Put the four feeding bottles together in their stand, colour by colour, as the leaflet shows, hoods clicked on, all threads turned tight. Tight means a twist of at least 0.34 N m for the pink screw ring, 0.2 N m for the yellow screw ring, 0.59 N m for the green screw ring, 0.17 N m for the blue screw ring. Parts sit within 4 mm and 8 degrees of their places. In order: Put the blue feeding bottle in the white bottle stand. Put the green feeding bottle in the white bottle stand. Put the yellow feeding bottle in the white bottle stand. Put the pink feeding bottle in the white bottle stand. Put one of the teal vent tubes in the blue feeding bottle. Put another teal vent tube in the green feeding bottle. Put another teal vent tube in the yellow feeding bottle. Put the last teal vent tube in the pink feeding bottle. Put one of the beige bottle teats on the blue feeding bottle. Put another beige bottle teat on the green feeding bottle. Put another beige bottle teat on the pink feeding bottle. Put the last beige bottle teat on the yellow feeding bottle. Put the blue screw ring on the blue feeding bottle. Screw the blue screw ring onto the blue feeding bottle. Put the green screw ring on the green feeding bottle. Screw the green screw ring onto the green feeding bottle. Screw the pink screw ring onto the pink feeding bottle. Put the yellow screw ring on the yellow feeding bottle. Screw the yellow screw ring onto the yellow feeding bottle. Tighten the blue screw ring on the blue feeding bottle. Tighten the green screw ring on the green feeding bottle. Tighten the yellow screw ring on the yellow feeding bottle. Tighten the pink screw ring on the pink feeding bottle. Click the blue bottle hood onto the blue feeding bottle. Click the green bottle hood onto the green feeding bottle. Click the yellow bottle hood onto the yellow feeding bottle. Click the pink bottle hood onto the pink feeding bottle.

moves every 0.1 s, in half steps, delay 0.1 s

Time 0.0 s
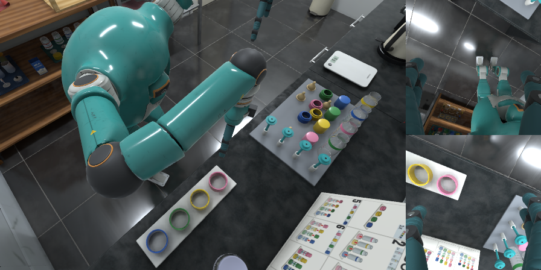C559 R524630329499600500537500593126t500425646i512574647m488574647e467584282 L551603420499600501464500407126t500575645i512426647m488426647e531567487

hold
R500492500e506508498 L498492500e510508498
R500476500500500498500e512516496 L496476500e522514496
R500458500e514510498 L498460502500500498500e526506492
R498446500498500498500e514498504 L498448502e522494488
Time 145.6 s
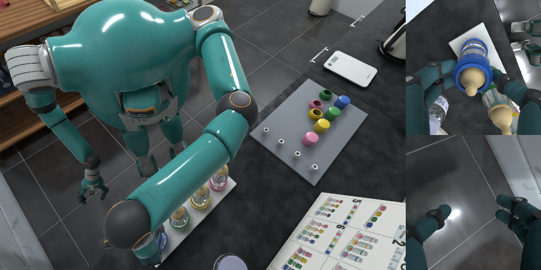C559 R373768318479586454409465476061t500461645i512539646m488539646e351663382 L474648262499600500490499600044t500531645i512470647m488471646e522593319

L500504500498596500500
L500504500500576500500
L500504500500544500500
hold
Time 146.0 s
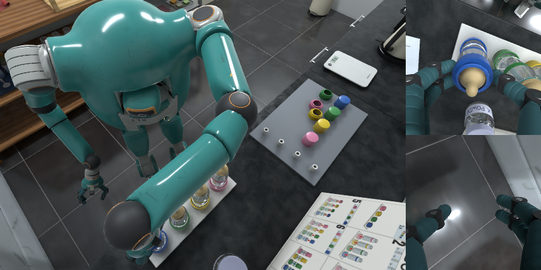C559 R373768318479586454409465476061t500461645i512539646m488539646e351663382 L473648262499600501552500585044t500531645i512469647m488471646e521593319

hold
Lt500487497i500511498m500510498
L502502498t500495499i500504499m500503499
L502500498t500501500i500499500m500499500
L500498500t500502500i500498500m500498500
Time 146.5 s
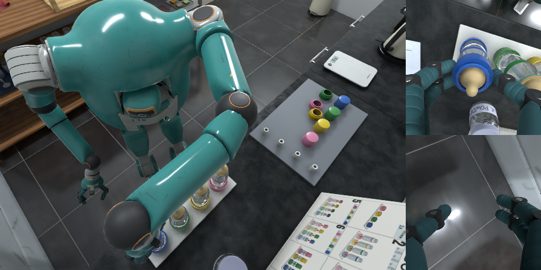C559 R373768318479586454409465476061t500461645i512539646m488539646e351663382 L474648262499600501554500584045t500532645i512469647m488470646e521593319

L500484502t500503500i500497500m500497500
L500464502t500504500i500496500m500496500
L502440502500498500500
L508426506500492500500m500497500
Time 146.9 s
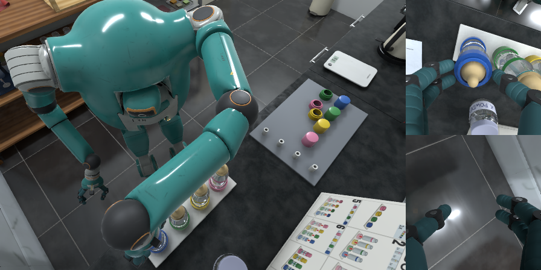C559 R373768318479586454409465476061t500461645i512539646m488539646e351663382 L474644262499600501554500584052t500535645i512466647m488467646e521591319

L528442522500480500500
L550470542500468500500
L577490561500456500500
L595498577502450500500
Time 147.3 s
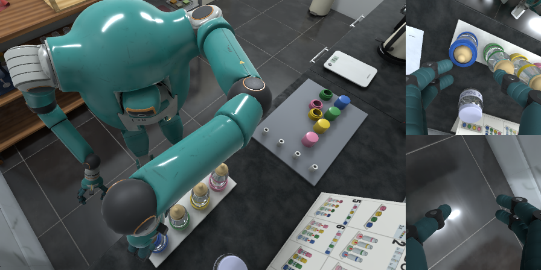C559 R373768318479586454409465476061t500461645i512539646m488539646e351663382 L479633267499600500541500591056t500537645i512464647m488464646e530584321

L603500583502446500500
L603500583502444500500
L603500585502444500500
L605500585502444500500
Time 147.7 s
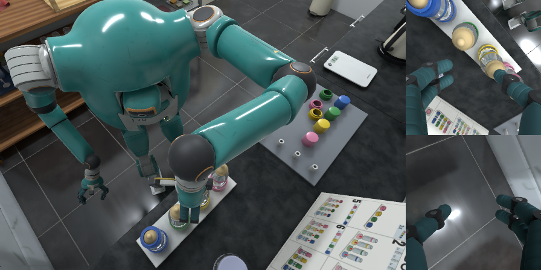C559 R373768318479586454409465476061t500461645i512539646m488539646e351663382 L501632285499600499502501600056t500537645i512464647m488464646e556585334

L605500585502446502500
L603502585502446502500
L603506583502446500500
L603510583502444500500
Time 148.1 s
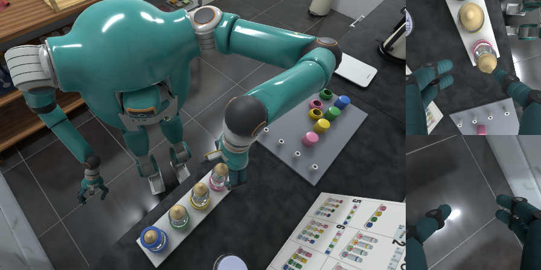C559 R373768318479586454409465476061t500461645i512539646m488539646e351663382 L526633307499600499457501590056t500537645i512464647m488464646e580584363

L603514583502444500500e547484634
L603518583502446500500e531476636
L603520583502446500500
L603522583502446500500
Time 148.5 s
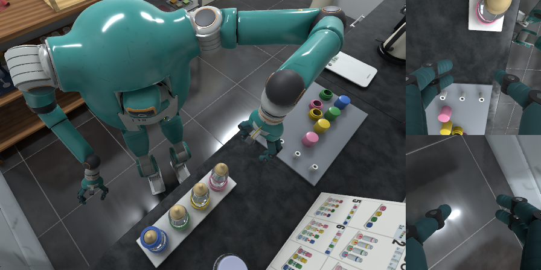C559 R373768318479586454409465476061t500461645i512539646m488539646e351663382 L545635323499600499427500568056t500537645i512464647m488464646e586581386

L603520583500446500500
L603520583500446500500
L603520583502446498500
L603520583502446498500
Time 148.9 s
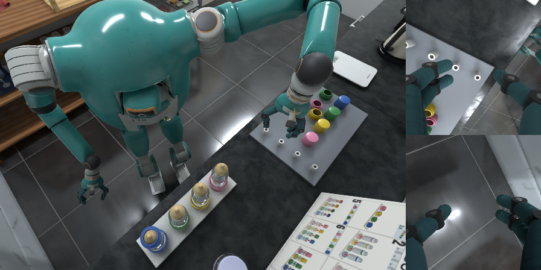C559 R373768318479586454409465476061t500461645i512539646m488539646e351663382 L567640342499600499405500532056t500537645i512464647m488464646e584575415

L603520583500446500500
L603522583500446500500
L603522585500444498500e470482546
L601520583500446498500
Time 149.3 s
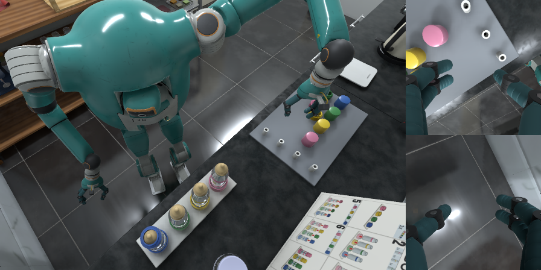C559 R373768318479586454409465476061t500461645i512539646m488539646e351663382 L590645361500600499400500491056t500537645i512464647m488464646e575567432

L601520583500446500500
L601524585502446500500
L601528583502446500500
L599534581500446500500
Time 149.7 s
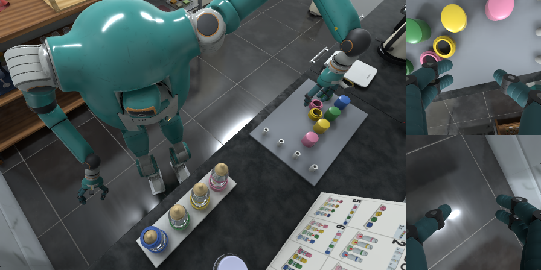C559 R373768318479586454409465476061t500461645i512539646m488539646e351663382 L612649380500600499413500451056t500537645i512464647m488464646e571565437

L599540581500444498500
L597542579502446498500
L591542575500450500500
L581540567500456498500
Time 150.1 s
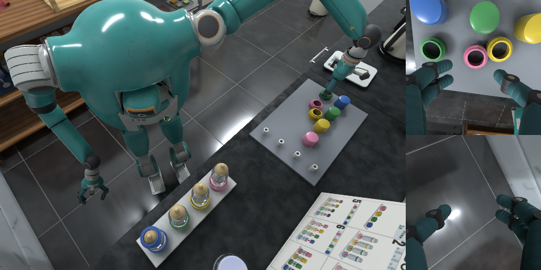C559 R373768318479586454409465476061t500461645i512539646m488539646e351663382 L633657398500600500441500419056t500537645i512464647m488464646e575568433

L558532547502468498500
L534522526502480498500
L514512512500490498500
hold
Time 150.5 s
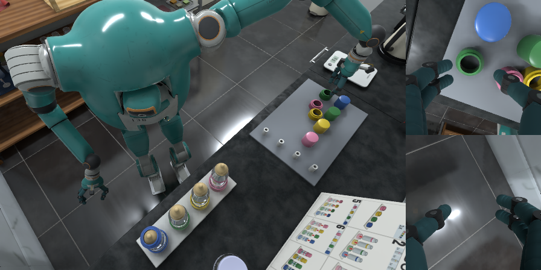C559 R373768318479586454409465476061t500461645i512539646m488539646e351663382 L646664409500600500463500407056t500537645i512464647m488464646e581575427

L500500500
hold
L500502500
L496514500
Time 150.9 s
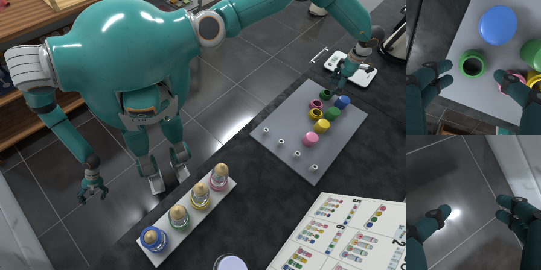C559 R373768318479586454409465476061t500461645i512539646m488539646e351663382 L647665410501600500464500407056t500537645i512464647m488464646e581575427

L494528500
L494542500
L496550502
L498542500
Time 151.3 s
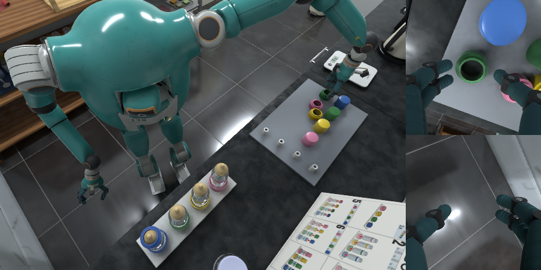C559 R373768318479586454409465476061t500461645i512539646m488539646e351663382 L645672410501600500464500407056t500537645i512464647m488464646e582577426

L500526500
L500512500
hold
hold
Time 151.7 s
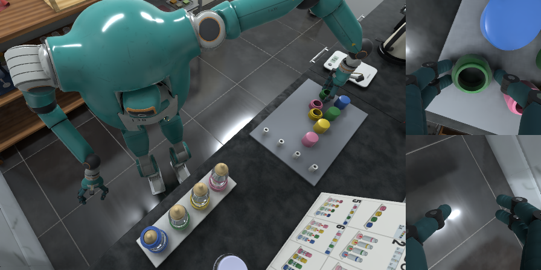C559 R373768318479586454409465476061t500461645i512539646m488539646e351663382 L645677410501600500464500407056t500537645i512464647m488464646e583580424

L500500500t500496500i500504500m500504500
Lt500495500i500505500m500505500
Lt500495500i500505500
Lt500495500i500505500m500505500
Lt500501500i500501500m500505500
Lt500496499i500503499m500503499
Lt500489497i500508498m500507498
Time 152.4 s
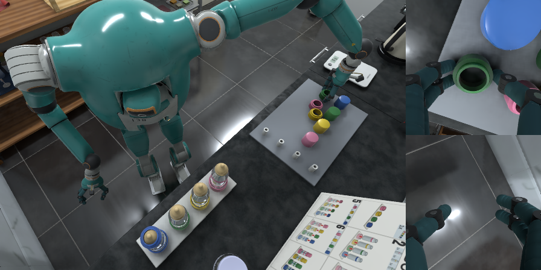C559 R373768318479586454409465476061t500461645i512539646m488539646e351663382 L645677410501600500464500407048t500533646i512469647m488469647e583580424

Lt500481495i500512497m500511497
L500498500i500513497m500512497
L500484500t500482495i500514497m500513497
L500464500
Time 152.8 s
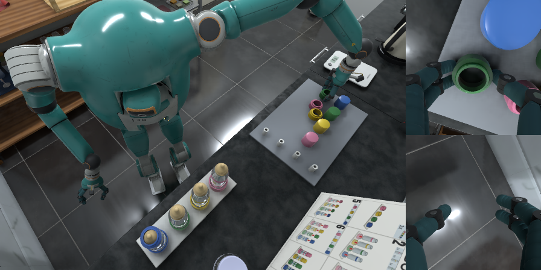C559 R373768318479586454409465476061t500461645i512539646m488539646e351663382 L645676410501600500464500407044t500531645i512470646m488470646e583579424

L494440496500496502500
L486426488500492502500
L460434466500482500500e472464540
L432450445500472500500
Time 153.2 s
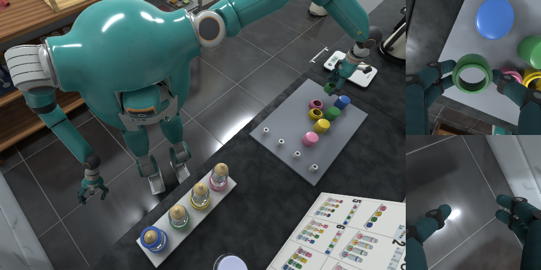C559 R373768318479586454409465476061t500461645i512539646m488539646e351663382 L643663408500600500469500405044t500531645i512470646m488470646e580574428

L413454429500464502500
L405456425500460502500
L403458419498458502500
L399460419498456502500
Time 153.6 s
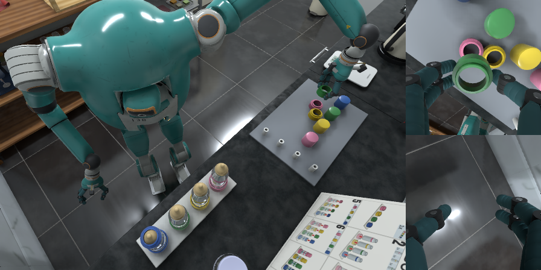C559 R373768318479586454409465476061t500461645i512539646m488539646e351663382 L624653392501600500496500400044t500531645i512470646m488470646e573566436

L397468417500456502500
L397476415500458502500e504500494
L397480415498458504500e514510486
L397478415498458504500e520514476
